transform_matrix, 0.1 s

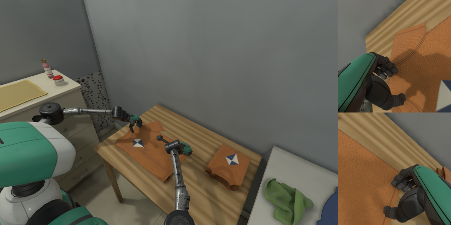R 672 -194 28, 0 1 -100, 100 -1 0, 47, tips 15 16 124, 21 78 125, 4 78 125, -12 79 122, -27 81 109. L 669 170 29, 0 -1 -100, -100 0 0, 47, tips 14 -15 124, 21 -78 126, 4 -78 125, -12 -79 122, -28 -80 109. Base. Camera 165 -473 812, 63 46 -63, 61 -79 3
right matrix: 0.006 1.000 -0.001 0.672 1.000 -0.006 0.011 -0.194 0.011 -0.001 -1.000 0.028; gripper: 0.047; thumb: 0.015 0.016 0.124; index: 0.021 0.078 0.125; middle: 0.004 0.078 0.125; ring: -0.012 0.079 0.122; little: -0.027 0.081 0.109
left matrix: -0.004 -1.000 0.003 0.669 -1.000 0.004 -0.014 0.170 0.014 -0.003 -1.000 0.029; gripper: 0.047; thumb: 0.014 -0.015 0.124; index: 0.021 -0.078 0.126; middle: 0.004 -0.078 0.125; ring: -0.012 -0.079 0.122; little: -0.028 -0.080 0.109
base: 0.000 0.000 0.000

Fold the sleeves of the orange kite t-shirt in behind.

right matrix: 0.006 1.000 0.001 0.672 1.000 -0.006 0.010 -0.194 0.010 0.001 -1.000 0.023; thumb: 0.015 0.015 0.124
left matrix: -0.004 -1.000 0.005 0.669 -1.000 0.004 -0.014 0.170 0.014 -0.005 -1.000 0.025; thumb: 0.015 -0.015 0.124
